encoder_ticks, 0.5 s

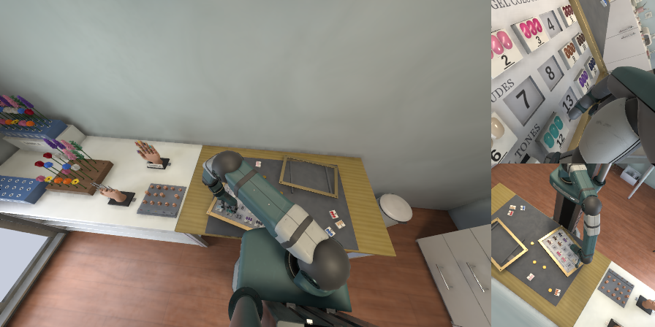R joints -51 76 79 67 147, 304 307 47, -36 9 -93, -23 -97 0, 32, tips 16 14 124, 15 77 126, 7 45 62. Torso joints 807. Base. Camera 11 181 967, 56 6 -83, 11 -99 0
1472,2917,2947,2805,3716,32,16,14,124,15,77,126,7,45,62,807,0,0,2048

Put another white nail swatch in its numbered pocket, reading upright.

1490,2868,2986,2778,3658,41,16,7,125,15,82,126,7,45,69,807,0,0,2048
